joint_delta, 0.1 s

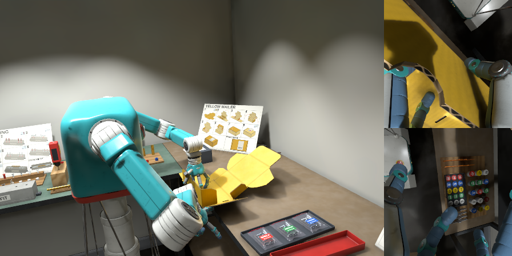R joints 26 60 -70 130 27 -59 129, 303 -202 790, 32 28 -91, 67 -74 0, 126, tips 0 -73 123, 97 0 107, 0 67 125, 7 0 111. L joints 56 26 -70 101 59 -91 83, 371 66 835, 1 0 -100, -100 -3 -1, 60, tips 0 37 123, 39 0 123, 0 -37 123, -37 0 123. Torso joints 491. Base. Camera 27 -1158 1461, 26 93 -26, 95 -29 -8

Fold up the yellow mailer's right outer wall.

R542549515535579521451500t500501500i503500497m500500500r500500500 L492496493480498513487485t500488496i513500502m500501500r491500502 B500500500
